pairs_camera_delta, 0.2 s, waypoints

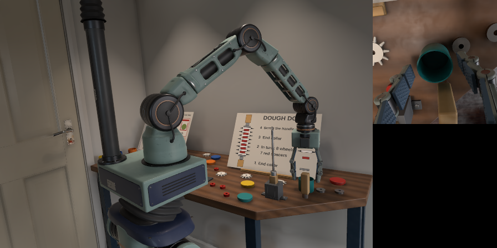R 471 204 1018, 9 98 17, 88 1 -48, 72. Base. Camera 472, -8 -98 -17

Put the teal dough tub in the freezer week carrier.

position x=+0 y=+12 z=+3 rotation rx=+0.1 ry=+0.1 rz=-0.5 grip=-23 | base forward=+0 left=+0 turn_left=+0.0
